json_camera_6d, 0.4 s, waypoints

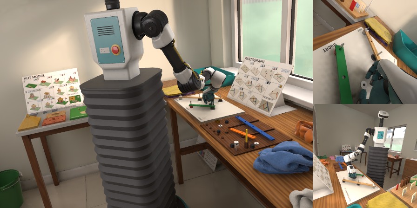R 334 8 1695, 12 93 34, -37 -27 89, 16, tips 17 25 106, 17 69 107, 6 44 75, -10 40 66, -21 39 60. Base. Camera 634, -12 -93 -34
{"arm": {"position": [0.334, 0.008, 1.695], "rotation": [-0.922, 0.234, -0.309, -0.368, -0.272, 0.889], "gripper": 0.016, "thumb": [0.017, 0.025, 0.106], "index": [0.017, 0.069, 0.107], "middle": [0.006, 0.044, 0.075], "ring": [-0.010, 0.040, 0.066], "little": [-0.021, 0.039, 0.060]}, "base": [0.000, 0.000, 0.000]}

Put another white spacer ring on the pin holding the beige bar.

{"arm": {"position": [0.334, 0.014, 1.697], "rotation": [-0.922, 0.235, -0.309, -0.368, -0.272, 0.889], "gripper": 0.009, "thumb": [0.017, 0.028, 0.106], "index": [0.017, 0.062, 0.107], "middle": [0.006, 0.044, 0.075], "ring": [-0.010, 0.040, 0.066], "little": [-0.021, 0.039, 0.060]}, "base": [0.000, 0.000, 0.000]}
